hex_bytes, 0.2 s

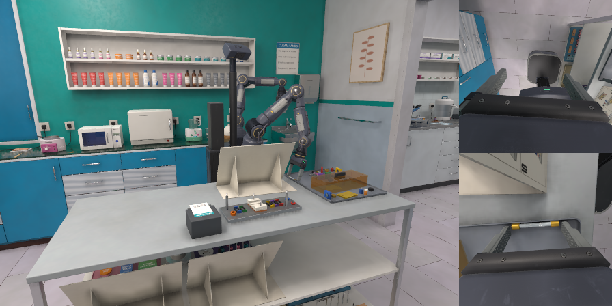R 393 513 1505, -28 95 -10, -32 0 95, 99. L 417 152 2080, 0 100 0, 26 0 -97, 110. Base. Camera 537, 0 23 97, 100 1 0

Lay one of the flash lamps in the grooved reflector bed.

7F37FF825800800800197800800800800800800000800800800
